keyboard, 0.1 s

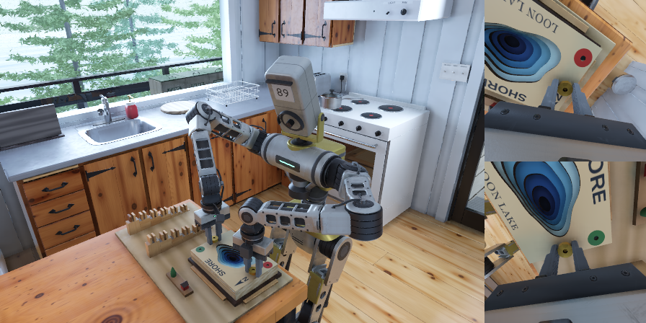R -118 728 955, 0 100 0, -81 0 -59, 25. L 11 727 798, 0 100 1, 83 0 -56, 27. Base. Camera 802, -1 42 91, 100 3 0

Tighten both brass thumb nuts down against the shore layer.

R> z13 L> z11
